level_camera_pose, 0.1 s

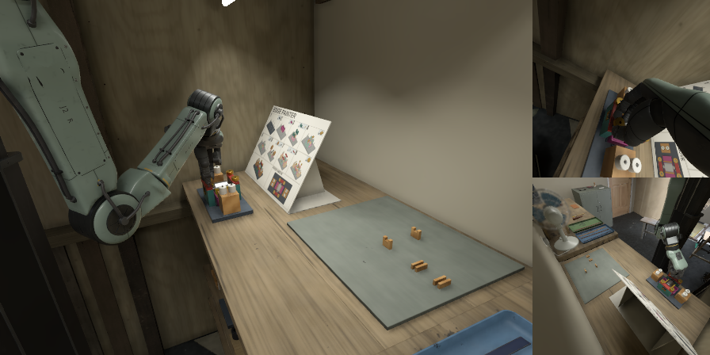R -206 333 883, -2 100 -2, -18 2 98, 15, tips 19 38 148, 31 71 150, 8 74 149, -14 52 68. Base. Camera 1277, -2 37 93, 100 7 0
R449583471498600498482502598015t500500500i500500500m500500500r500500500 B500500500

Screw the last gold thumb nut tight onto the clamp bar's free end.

R449583471498600498482502598001t502514496i499493498m500493497
